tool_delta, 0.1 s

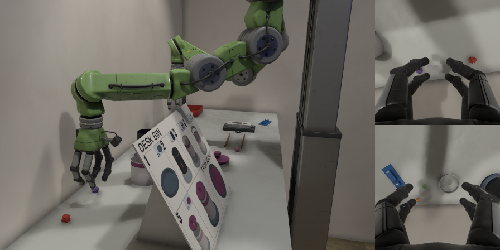R -41 300 1495, 0 100 0, -22 0 -97, 98, tips 18 -57 147, 18 57 147, -18 57 147, -18 -57 147. L -254 386 872, -3 100 2, -42 1 -91, 32, tips 19 24 147, 18 -24 147, -18 -24 147, -18 24 147. Base. Camera 465, 0 26 97, 100 -2 0

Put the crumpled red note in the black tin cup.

R500500500500500500501t500500500i500501500m500501500r500500500 L508555512499499500501t500501500i500500500m500500500r500500500
